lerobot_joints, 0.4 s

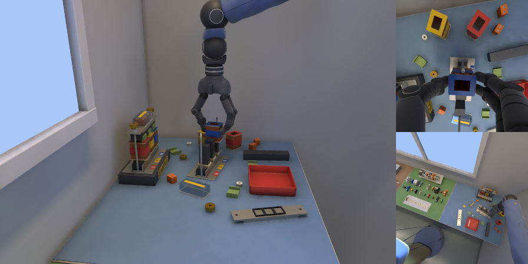R joints 94 66 -117 82 -67 4 -66, 728 -689 979, 0 0 -100, -99 14 0, 48, tips 0 -36 176, 15 35 178, -15 35 178. Torso joints 895. Base. Camera 562 317 1322, 20 -92 -34, -98 -21 -1
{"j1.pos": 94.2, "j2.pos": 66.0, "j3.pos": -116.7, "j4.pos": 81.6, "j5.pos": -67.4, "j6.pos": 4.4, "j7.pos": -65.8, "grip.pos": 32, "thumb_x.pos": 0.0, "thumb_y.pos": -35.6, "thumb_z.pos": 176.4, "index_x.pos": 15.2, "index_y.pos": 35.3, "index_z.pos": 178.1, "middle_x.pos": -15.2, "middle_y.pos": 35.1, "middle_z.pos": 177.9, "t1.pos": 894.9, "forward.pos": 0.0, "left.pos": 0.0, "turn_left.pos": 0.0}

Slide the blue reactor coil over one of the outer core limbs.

{"j1.pos": 91.2, "j2.pos": 64.9, "j3.pos": -117.6, "j4.pos": 80.0, "j5.pos": -63.7, "j6.pos": 4.3, "j7.pos": -65.8, "grip.pos": 22, "thumb_x.pos": 0.0, "thumb_y.pos": -16.4, "thumb_z.pos": 171.2, "index_x.pos": 15.2, "index_y.pos": 20.3, "index_z.pos": 174.1, "middle_x.pos": -15.2, "middle_y.pos": 19.6, "middle_z.pos": 173.9, "t1.pos": 896.8, "forward.pos": 0.0, "left.pos": 0.0, "turn_left.pos": 0.0}
